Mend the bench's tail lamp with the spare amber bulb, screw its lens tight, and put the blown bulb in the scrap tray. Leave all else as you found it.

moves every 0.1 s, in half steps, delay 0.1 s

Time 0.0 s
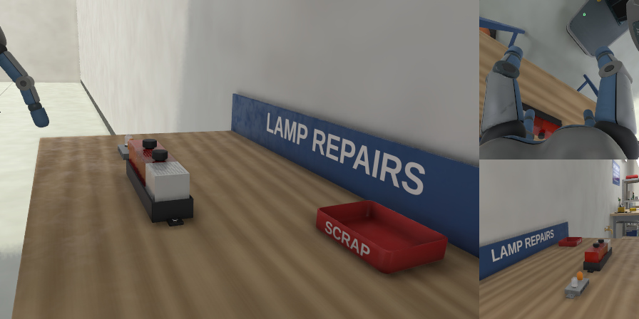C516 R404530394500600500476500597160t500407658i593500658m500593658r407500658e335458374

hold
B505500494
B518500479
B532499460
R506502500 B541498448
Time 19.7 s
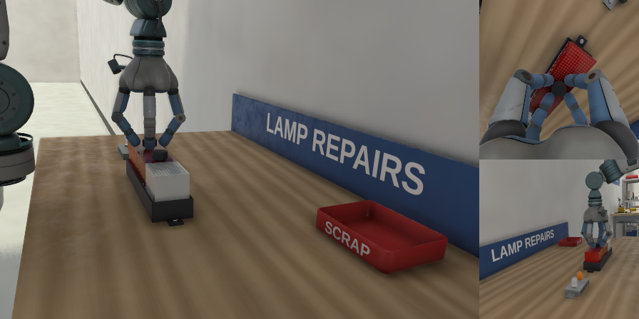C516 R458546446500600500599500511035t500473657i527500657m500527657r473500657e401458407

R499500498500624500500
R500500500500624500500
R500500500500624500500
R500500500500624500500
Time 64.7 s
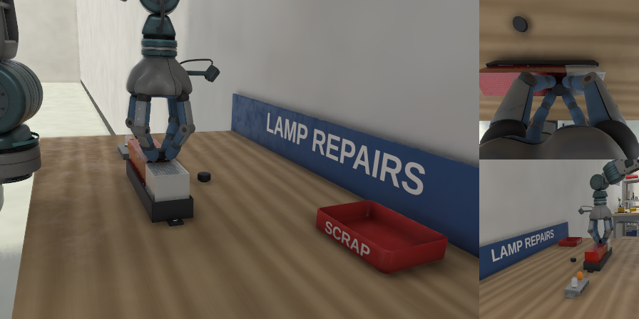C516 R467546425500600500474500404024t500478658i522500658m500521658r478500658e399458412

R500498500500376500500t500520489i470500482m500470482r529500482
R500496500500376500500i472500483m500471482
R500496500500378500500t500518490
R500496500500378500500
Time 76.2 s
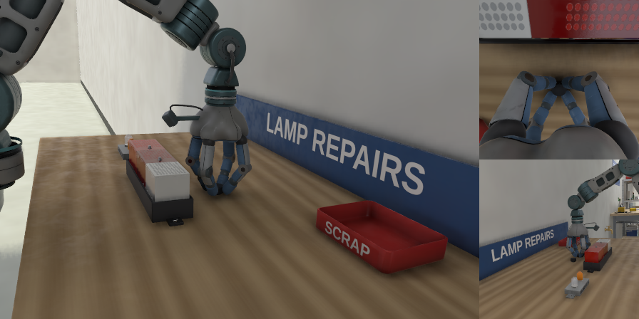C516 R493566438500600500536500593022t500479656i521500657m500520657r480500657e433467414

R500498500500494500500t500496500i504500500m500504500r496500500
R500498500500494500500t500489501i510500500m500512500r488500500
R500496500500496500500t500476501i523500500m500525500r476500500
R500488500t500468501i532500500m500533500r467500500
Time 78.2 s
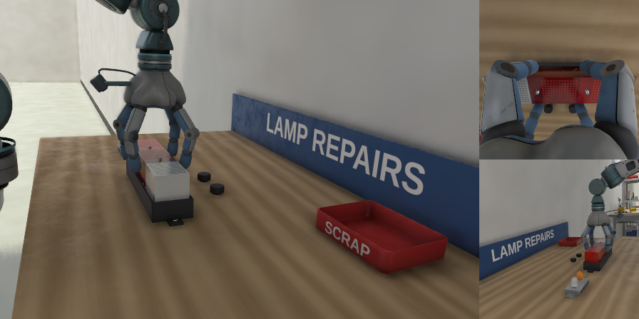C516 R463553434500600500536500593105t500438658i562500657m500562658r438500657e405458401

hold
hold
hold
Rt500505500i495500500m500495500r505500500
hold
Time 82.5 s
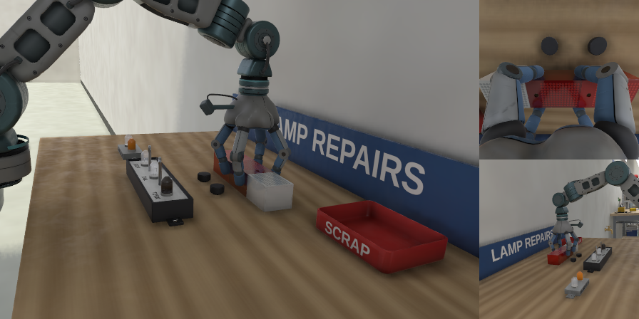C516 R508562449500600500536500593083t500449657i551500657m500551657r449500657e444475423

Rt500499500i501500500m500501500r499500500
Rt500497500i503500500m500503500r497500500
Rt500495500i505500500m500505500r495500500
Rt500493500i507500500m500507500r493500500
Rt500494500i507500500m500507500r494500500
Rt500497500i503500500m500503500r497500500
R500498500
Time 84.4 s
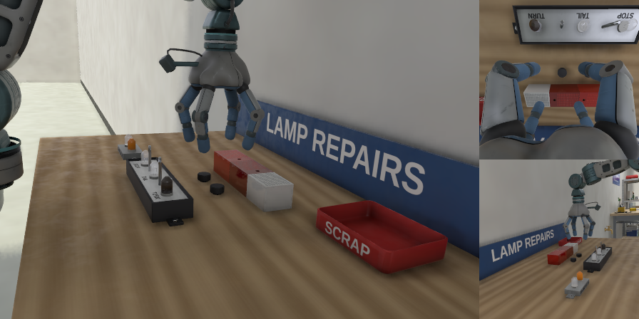C516 R491542434501600500536500593098t500442657i559500657m500559657r441500657e425463410

R468494474
R481496484
R491498493
hold
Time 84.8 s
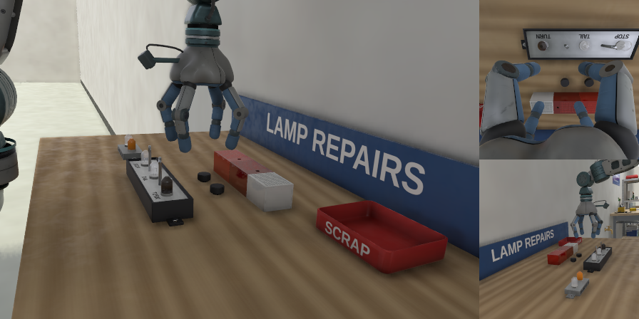C516 R484541429500600500536500593098t500442657i559500657m500559657r441500657e418460405

hold
hold
R493504488t500512500i488500500m500488500r512500500
R481508475
R473508466t500512500i488500500m500488500r512500500
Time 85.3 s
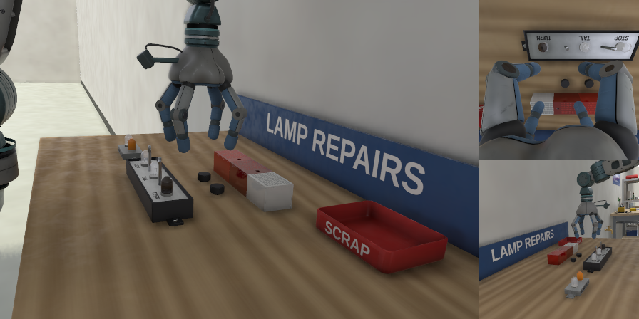C516 R484541428500600500536500593094t500444657i557500657m500557657r443500657e417460405

R472508464t500512500i488500500m500488500r512500500
R472510464t500511500i489500500m500488500r512500500
R472514464t500506500i489500500m500489500r511500500
R473520466t500504500i496500500m500495500r505500500
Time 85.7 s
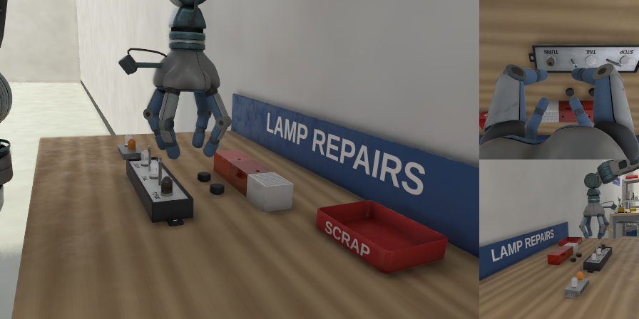C516 R478543420500600500536500593062t500461657i542500657m500542657r458500658e411459400

R476526469t500503500i496500500m500496500r504500500
R481532475t500510497i486500496m500485495r515500495
R487536484t500501500i498500500m500498500r502500500
R494540491t500512496i481500493m500481493r519500493
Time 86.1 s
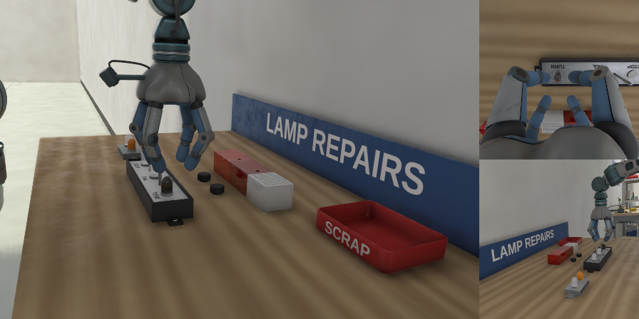C516 R473548414500600500536500593048t500466657i534500657m500533657r467500657e408458397

R498542496t500496502i505500502m500506502r494500502e515504494
R499536498
R500524500
R499512503
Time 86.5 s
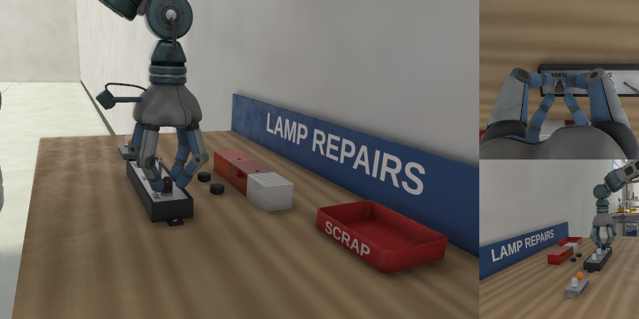C516 R472556413500600500536500593036t500471656i526500655m500526655r474500655e410459396

hold
hold
hold
Rt500505500i495500500m500496500r505500500
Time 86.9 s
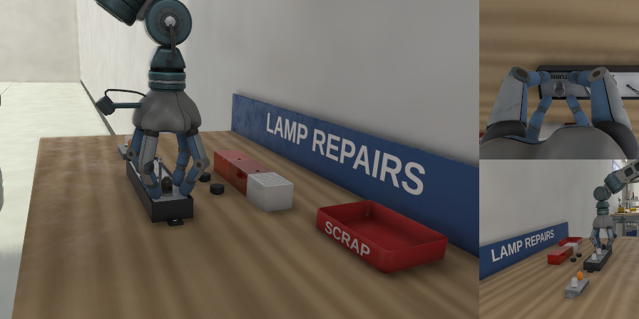C516 R472558413500600500536500593049t500466658i534500657m500534657r466500657e411459396

hold
Rt500505500m500496500
Rt500505500i495500500m500496500r505500500
Rt500505500i495500500m500496500r505500500
Rt500505500i495500500m500496500
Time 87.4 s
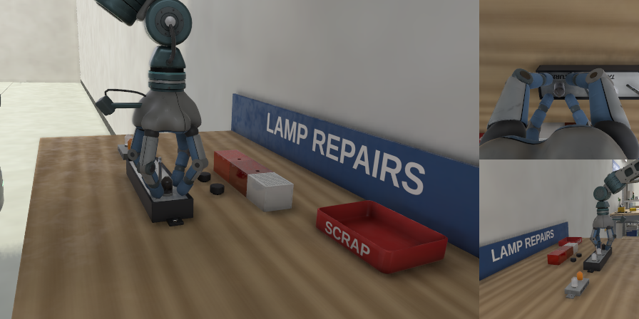C516 R472558413500600500536500593041t500471658i530500657m500530657r471500657e411459396

Rt500505500i495500500m500496500r505500500
Rt500505500i495500500m500496500r505500500
Rt500505500i495500500m500496500r505500500
Rt500505500i495500500m500496500r505500500
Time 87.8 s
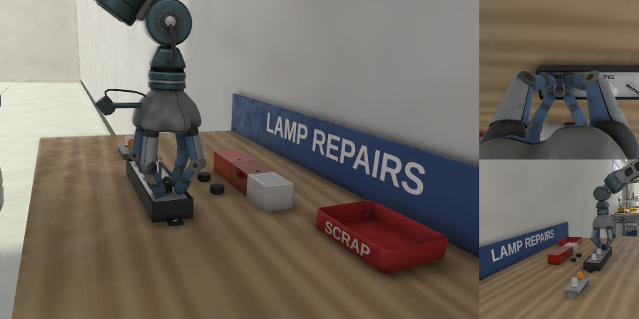C516 R472558413500600500536500593029t500478658i523500657m500525657r477500657e411459396

Rt500505500i495500500m500496500r505500500
Rt500505500i495500500m500496500r505500500
Rt500501500i495500500m500496500r505500500
Ri500500499m500496500r501500500
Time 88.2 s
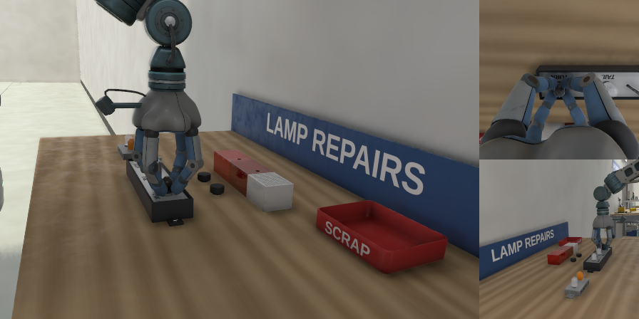C516 R472558413500600500536500593020t500482658i519500658m500521657r482500657e411459396

Ri501500499m500496500r500500499
Rt500502499i497500499m500500499r502500499
Rt500508496i488500495m500492496r511500495
Rt500514493i479500490m500484491r520500490
Rt500517491i474500486m500477487r526500486
R502494499
R502488499i475500486r524500486
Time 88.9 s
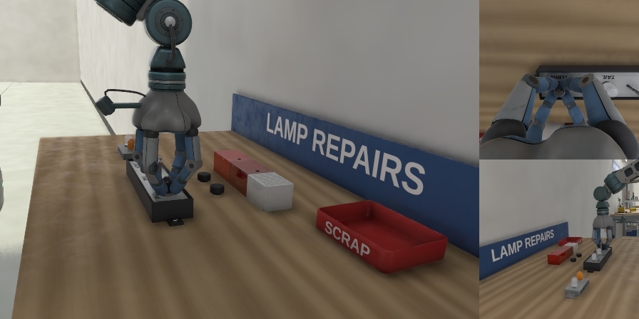C516 R472558413500600500536500593014t500484657i517500657m500517656r484500657e411459396

R500482500i475500485
R500476500
R500480500
R502480499
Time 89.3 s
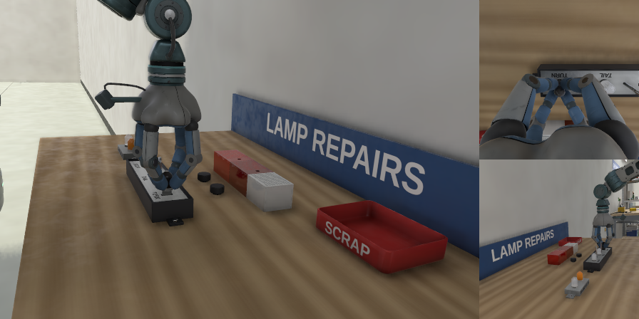C516 R472555413500600500536500593014t500484657i517500658m500517656r484500658e409459396

R503466501
R505454502
R519450510
R532458515
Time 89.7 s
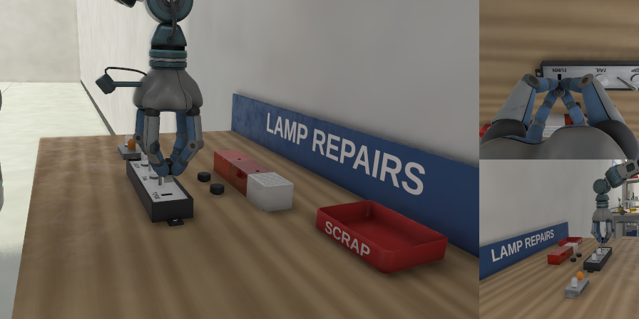C516 R473549413500600500536500593014t500484657i517500658m500517656r484500658e407459395

R532474515
R523486510
R513494505
R508496503
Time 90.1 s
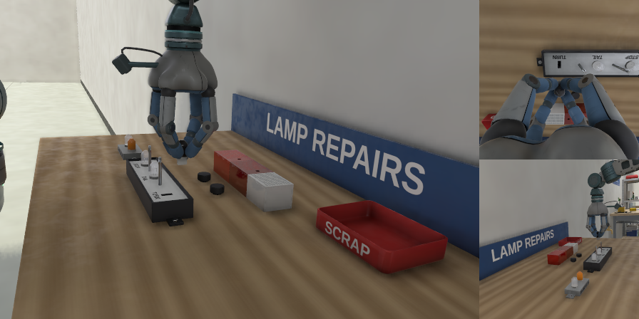C516 R478542416500600500536500593014t500484657i517500658m500517656r484500658e411459398

hold
hold
hold
R516502496501498497500
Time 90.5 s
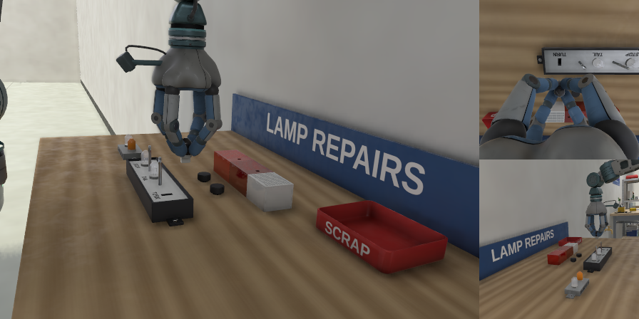C516 R479542416500600500536500593014t500484657i517500658m500517656r484500658e412459398

R537502489500498494500
R562504481498498490500
R582506477499498487500
R593508475498498486500
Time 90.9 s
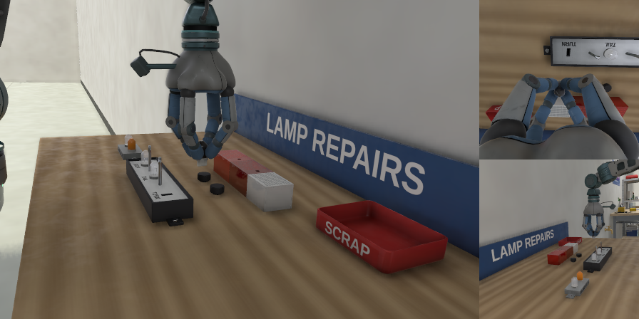C516 R489542413505600500535499594014t500484657i517500658m500517656r484500658e416460399

R598508471498498486500
R599508473498498484500
R599508473498498484500
R601506472497498482500
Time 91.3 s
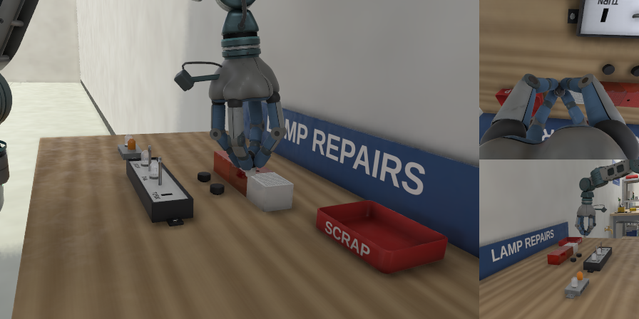C516 R509544407514599499533497594014t500484657i517500658m500517656r484500658e428465400

R601506472497498482500
R599506473498498484500
R601508472498498484500
R599508473498496484500
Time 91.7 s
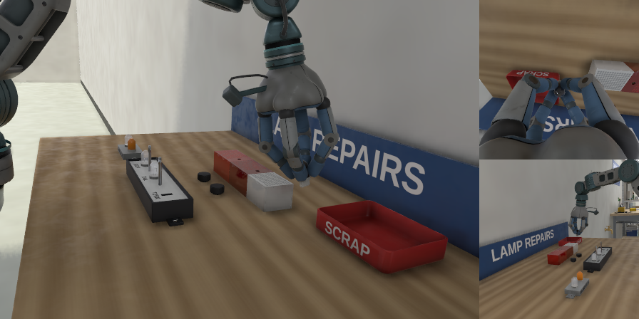C516 R530545401525597497531495595014t500484657i517500658m500517656r484500658e441472400

R593506473498496484500
R580504478498498486500
R566504482499500487500
R545504488498500490500
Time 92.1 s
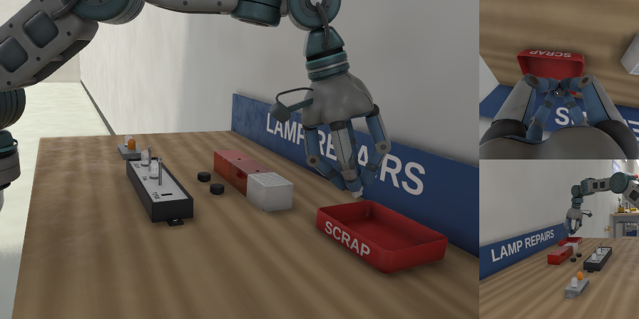C516 R548547396534594497529493596014t500484657i517500658m500517656r484500658e453483400

R529502491t500515492r525499485
R514498497500498496500
hold
R500500500499500498500
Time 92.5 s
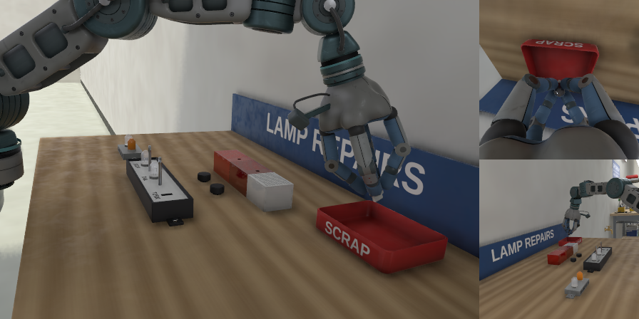C516 R554547394537593497528493596014t500484657i517500658m500517656r484500658e457488400

hold
hold
hold
R506514500
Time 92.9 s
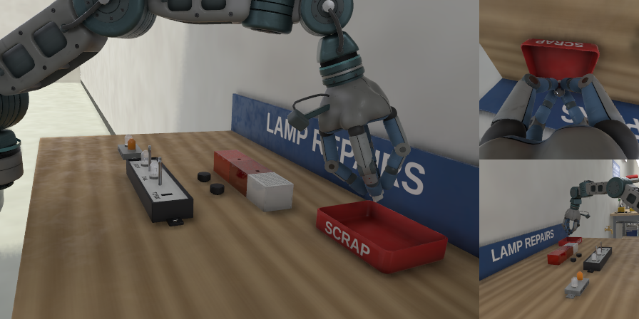C516 R554547394538593496528493596014t500484657i517500658m500517656r484500658e457488400

R513530499500500496500
R519546499500500494500
R521550498500500494500
R518548501500500496500
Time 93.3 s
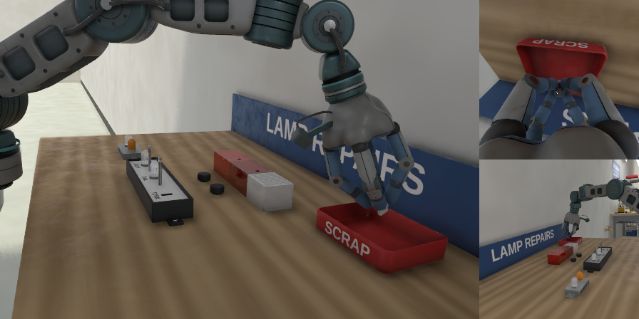C516 R556554394540591496528492596014t500484657i517500658m500517656r484500658e458489400

R512538502
R504526498499500498500
R502518499499500498500
R500512500
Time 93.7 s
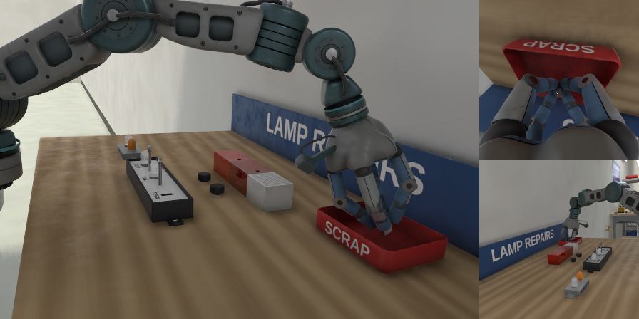C516 R559561394542591496527492596014t500484657i517500658m500517656r484500658e460493400

R500504500
hold
hold
hold
Rt500508496i487500493m500489494r513500493
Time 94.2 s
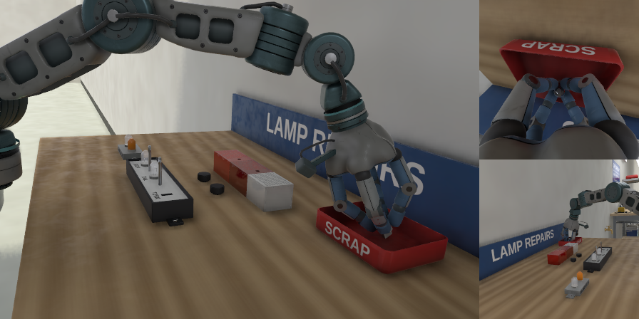C516 R559562394542591496527492596014t500484657i517500658m500517656r484500658e460493399

Rt500501500i499500500m500500499r500500499
Rt500498500i502500500m500502500r498500500
Rt500496500i504500500m500504500r496500500
Rt500489499i511500499m500510500r489500499
Rt500487499i512500499m500513500r486500499
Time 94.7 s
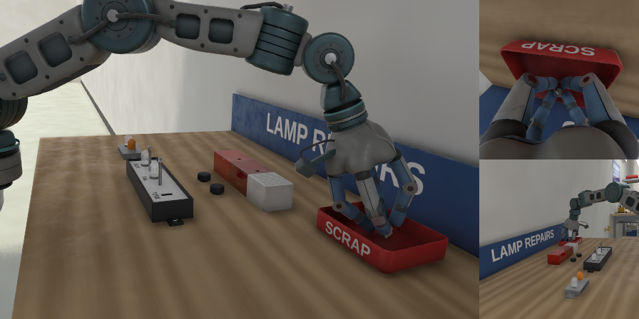C516 R559562394542591496527492596020t500481657i520500658m500520657r481500658e460493400

Rt500491500i509500500m500508501r491500500
Ri503500500m500503501
R500490500
R500470500t500501500
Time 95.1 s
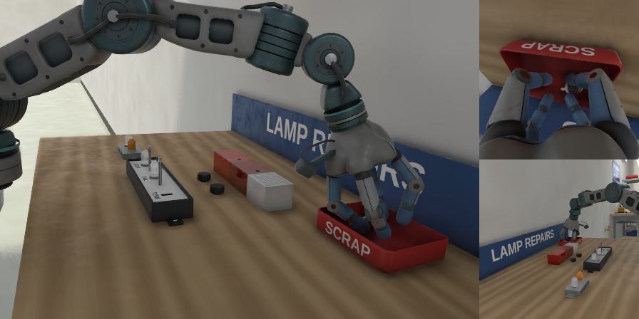C516 R559562394542591496527492596040t500470657i529500657m500530657r470500657e460493400

R495444504
R490422508
R474418521502502504500e478468509
R451432539500502506500e464454513
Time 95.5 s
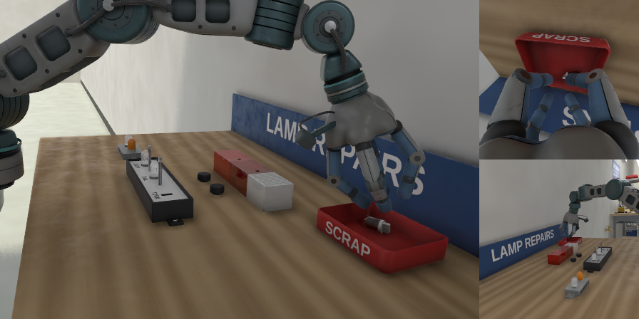C516 R557550395542591496528492596039t500471657i529500657m500529658r470500658e458490400

R432452556502502510500e452442520
R421468565502502510500e444440523
R416478569501502513500
R414482570501500513500
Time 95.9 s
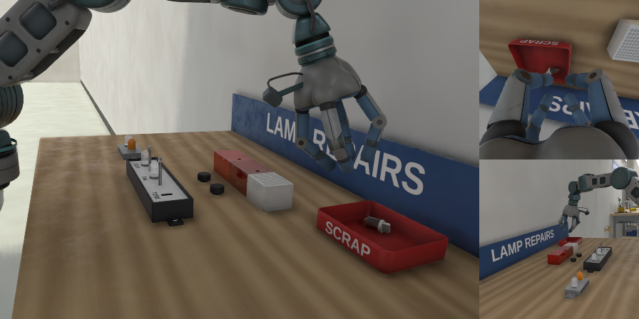C516 R543540407537593496529492595039t500471657i529500657m500529658r470500658e449478404

R413486572501500513500
R413492572503502512500
R413496572503502512500
R415498572501500513500
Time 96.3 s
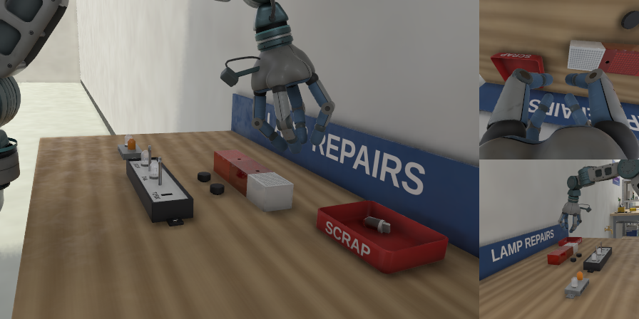C516 R525538422530595497531493595039t500471657i529500657m500529658r470500658e437469409

R413500572501500513500
R413500572501502513500
R414500570501502513500
R415500572501502513500
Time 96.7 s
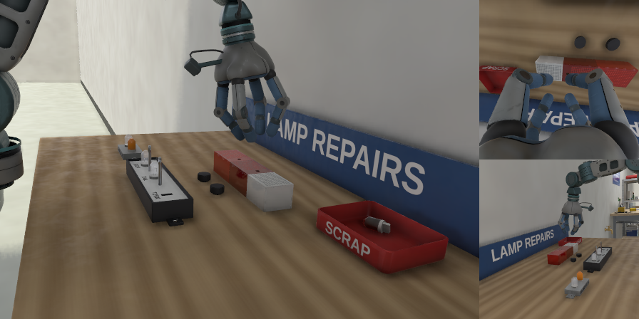C516 R507537437522597498532495595039t500471657i529500657m500529658r470500658e427464413

R415500572503500512500
R415500572503500512500
R414500570501500513500
R414500570501502513500e478496509
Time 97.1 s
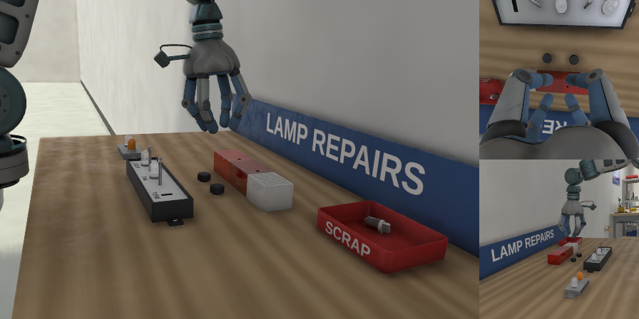C516 R489538451515599499533496594039t500471657i529500657m500529658r470500658e420461416

R414500570501502513500
R416500569503502512500
R415504572502500510500
R415506572502500510500
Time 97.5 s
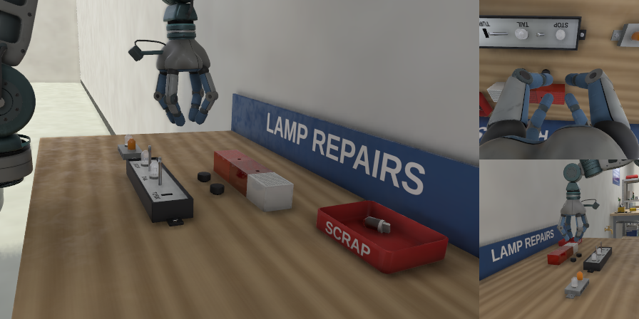C516 R471538466507600499534498594039t500471657i529500657m500529658r470500658e415460418

R416510569502500510500
R418518568501500508500
R418526568500500506500
R417532566500502504500
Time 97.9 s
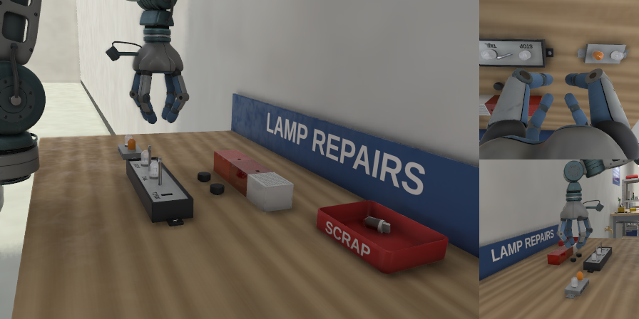C516 R454541481502600500535500594039t500471657i529500657m500529658r470500658e412459423

R424534561
R435534552
R450526542503500501500
R466520529
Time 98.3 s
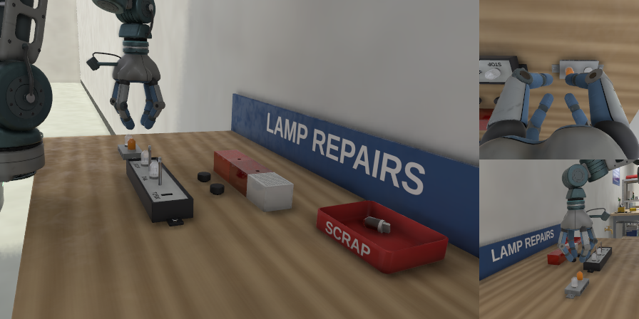C516 R439548493501600499536501593039t500471657i529500657m500529658r470500658e410460430

R481512516
R490506508
R494502502
hold
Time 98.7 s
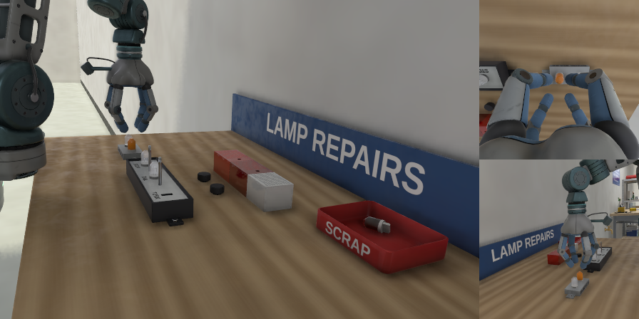C516 R435550497500600500536500593039t500471657i529500657m500529658r470500658e410460434

hold
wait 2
R502516499
R502534499
R500546500
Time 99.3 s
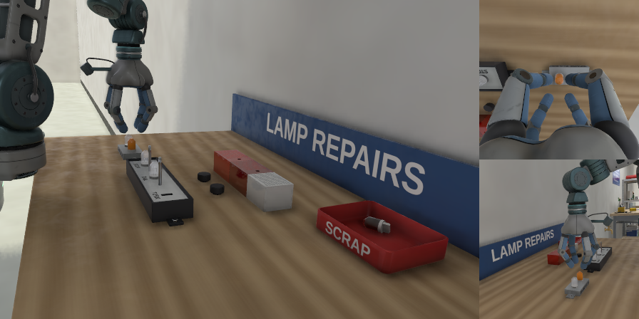C516 R435551497500600500536500593039t500471657i529500657m500529658r470500658e410460434

R500546500
R500538500
R500528500
R500514500
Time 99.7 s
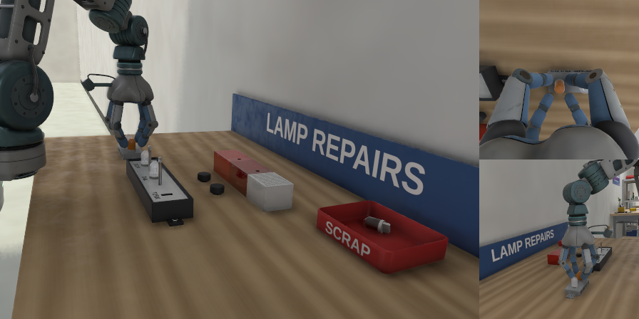C516 R435560497500600500536500593039t500471657i529500657m500529658r470500658e411461437

hold
hold
Rt500504500i495500500m500495500r505500500
hold
Rt500504500i495500500m500494500r505500500
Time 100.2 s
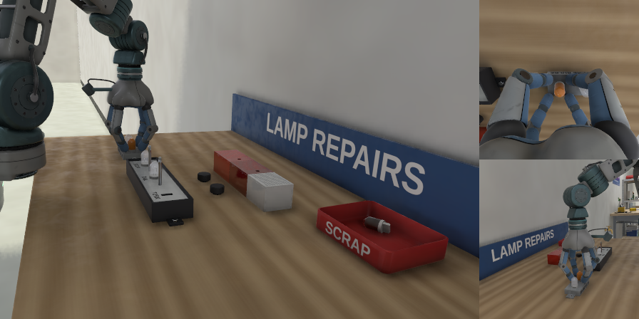C516 R435562497500600500536500593038t500472657i528500657m500528658r471500658e412462438

Rt500504500i495500500m500494500r505500500
Rt500504500i495500500m500494500r505500500
Rt500504500i495500500m500494500r505500500
Rt500504500i495500500m500494500r505500500
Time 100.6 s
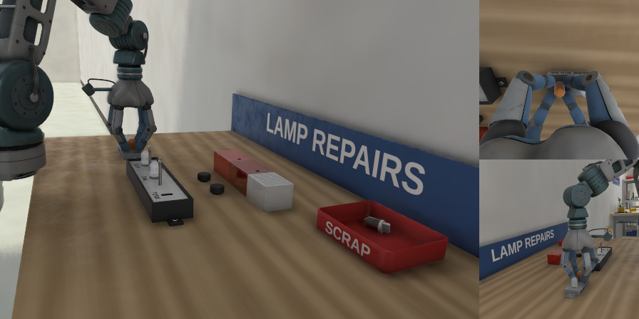C516 R435562497500600500536500593025t500477657i522500657m500521658r477500658e412462438

Rt500504500i495500500m500494500r505500500
Rt500504501i495500500m500494500r505500500
Rt500502500i500500499m500500499r505500500
Rt500504498i492500496m500492496r507500497
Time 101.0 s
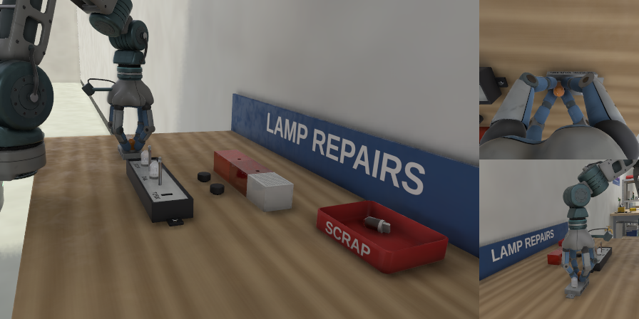C516 R435562497500600500536500593017t500481658i518500658m500517659r482500658e412462438

Rt500511493i481500489m500480488r518500489
Rt500513492i477500487m500476486r521500487
Rm500477487
R499498498t500512494
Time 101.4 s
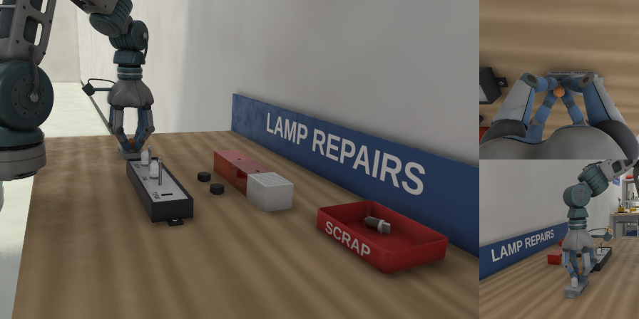C516 R435562497500600500536500593014t500483656i517500657m500516658r484500657e412462438

R499486498i479500488
R499472498
R500452500
R501436497
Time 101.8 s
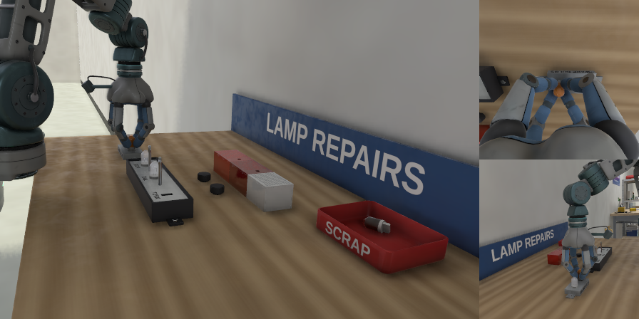C516 R435560497500600500536500593014t500483656i517500657m500516657r484500657e411461437

R505424491i478500487m500477486r521500487
R510422481t500514492i475500485m500474484r524500485
R519436458t500516491i472500483m500472482r526500483
R530458436t500517490i471500482m500470481r527500482
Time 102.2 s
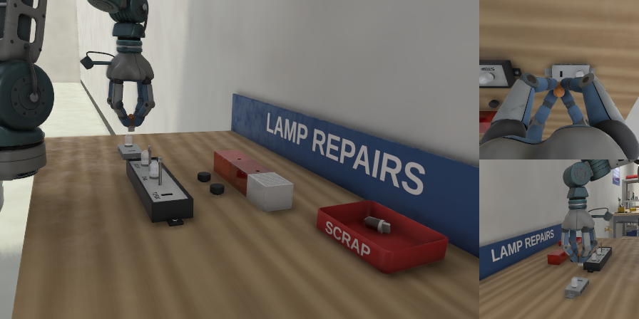C516 R435546495500600501536499593014t500483656i517500657m500515657r484500657e409459430

R538480418t500517491
R541494410t500514493i475500485m501473484r524500485
R543500405t500511495i480500489m501478488r519500489e496498437
R546500401
